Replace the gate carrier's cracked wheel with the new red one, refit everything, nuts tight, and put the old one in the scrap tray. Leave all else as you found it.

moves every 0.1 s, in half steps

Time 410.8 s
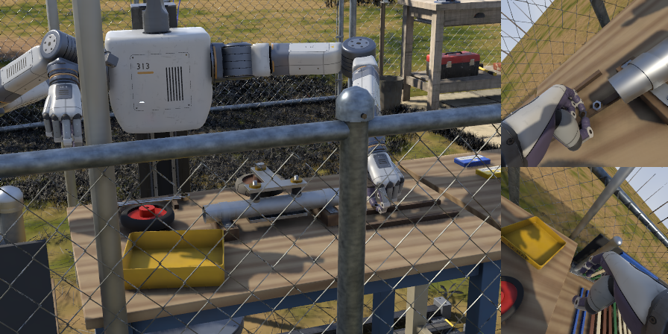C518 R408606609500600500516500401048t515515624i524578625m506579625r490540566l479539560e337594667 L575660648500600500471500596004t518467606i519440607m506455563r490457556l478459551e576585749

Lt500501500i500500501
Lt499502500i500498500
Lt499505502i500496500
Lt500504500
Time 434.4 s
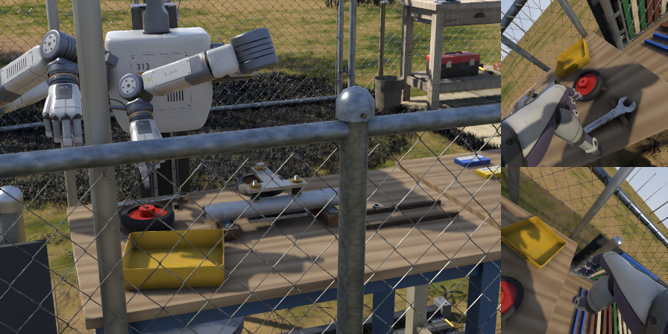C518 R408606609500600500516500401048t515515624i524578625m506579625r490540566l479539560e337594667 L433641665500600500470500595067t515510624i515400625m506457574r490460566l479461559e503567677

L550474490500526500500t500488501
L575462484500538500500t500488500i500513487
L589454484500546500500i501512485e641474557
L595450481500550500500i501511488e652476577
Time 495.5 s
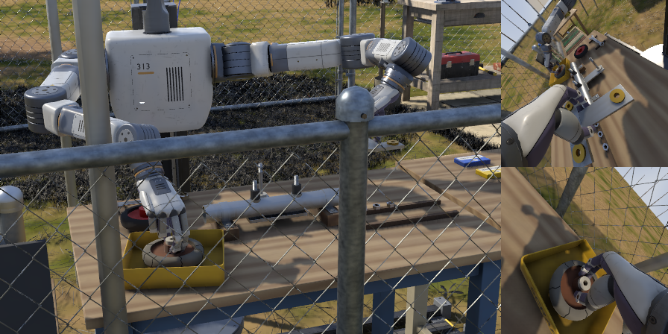C518 R459648581500600500552500415028t516525624i524568625m506568625r490543556l478541551e382595655 L569619659501600497596500529034t516478625i524429625m506429625r489457556l478458551e575579742

Rt500496500i500504500m500504500
Rt500490500i499510500m500510500r500499502l500499501
Ri499510500m500511500r500498504l501498505
Rt499494500i500506500m500507500r500499503l500499504
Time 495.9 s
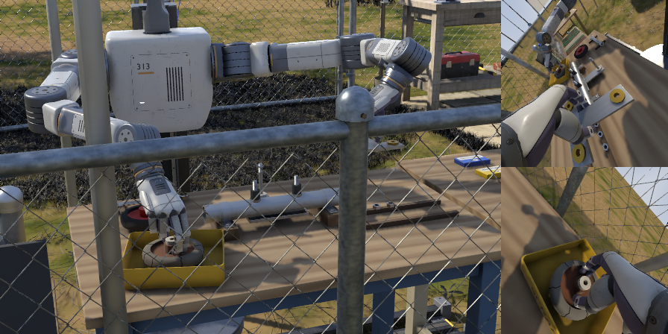C518 R459648582500600500552500415045t516517624i524577626m506577625r490542558l478540552e382595655 L569619659501600497596500529034t516478625i524429625m506429625r489457556l478458551e575579742

Rm500502500r500499506l501498504
R500498500m500499500l501499505
Rr500499505
R500486500t500501500r500500502
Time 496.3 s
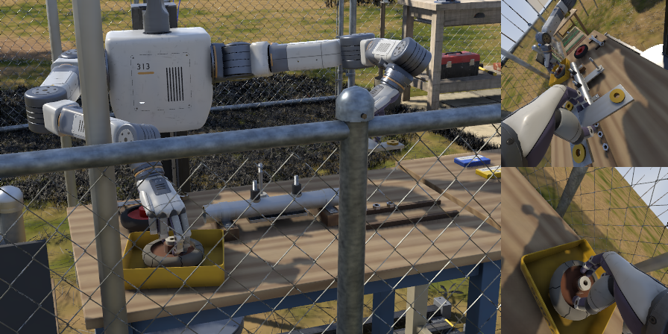C518 R459648581500600500552500415049t515515624i524579626m506579625r490540565l479539559e382595655 L569619659501600497596500529034t516478625i524429625m506429625r489457556l478458551e575579742

R498462500r500500502
R494436508
R491420522
R480424551
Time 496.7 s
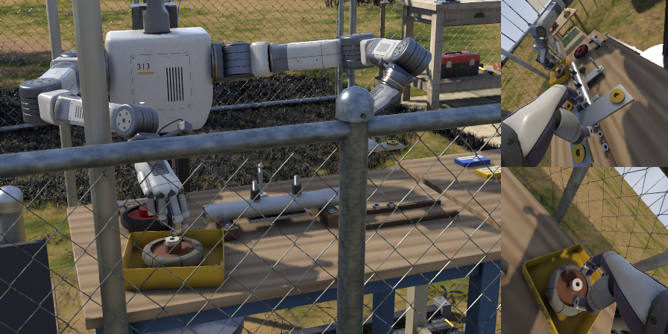C518 R459637584500600500552500415048t515515624i524579626m506578625r490541566l479539559e380590654 L569620659501600497596500529034t516478625i524429625m506429625r489457556l478458551e575579742

R466440586
R452462614
R446478627
R448492627
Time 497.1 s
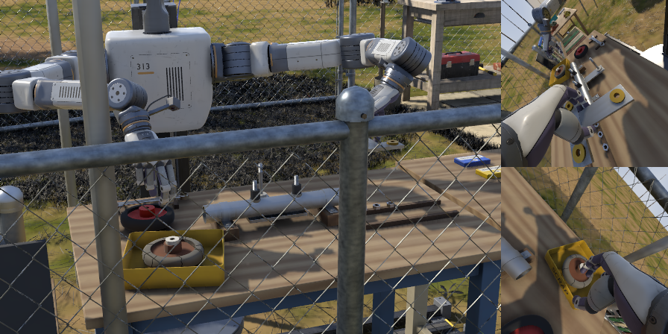C518 R451630602500600499552499415048t515515624i524579626m506578625r490541566l479539559e362584656 L569619659501600497596500529034t516478625i524429625m506429625r489457556l478458551e575579742

R450504631
R450512629
R452514620
R461522596
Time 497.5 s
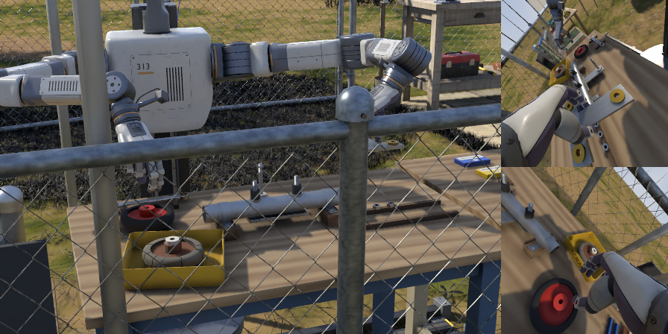C518 R442631625501600499552499415048t515515624i524579626m506578625r490541566l479539559e346584662 L569619659501600497596500530034t516478625i524429625m506429625r489457556l478458551e575579742

R475536561
R489536529
R496522508
hold
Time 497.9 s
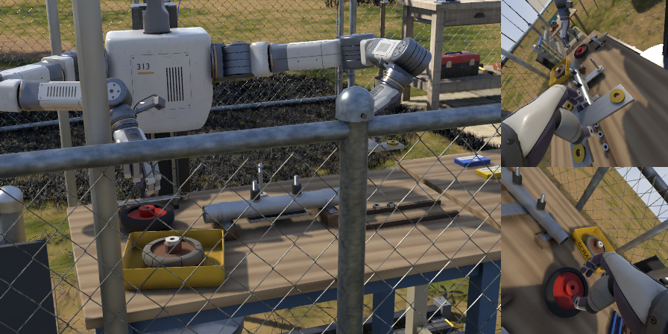C518 R439636633500600500552500415048t515515624i524579626m506578625r490541566l479539559e342587663 L569620659501600497596500530034t516478625i524429625m506429625r489457556l478458551e575579742

hold
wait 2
R500500500
hold
hold
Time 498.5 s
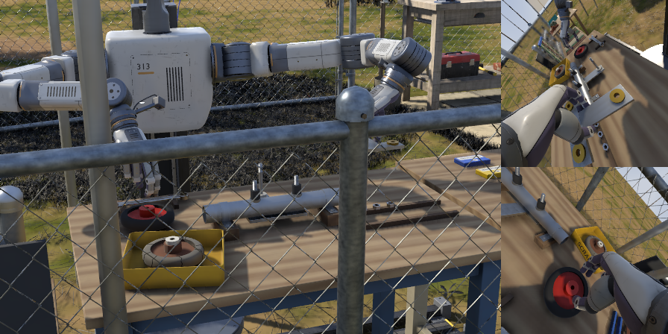C518 R439636633500600500552500415048t515515624i524579626m506578625r490541566l479539559e342587663 L569619659501600497596500529034t516478625i524429625m506429625r489457556l478458551e575579742

Lt502469490
hold
hold
R500520502
R500540502
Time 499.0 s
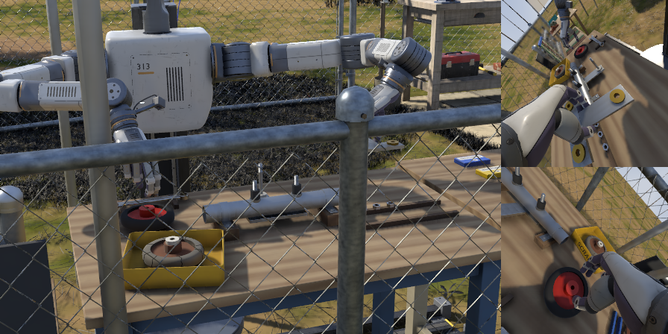C518 R439637633500600500552500415048t515515624i524579626m506578625r490541566l479539559e343587663 L569619659501600497596500529034t515478625i524429625m506429625r489457556l478458551e575579742

R500554502
R498552500
R498542500
R498532500
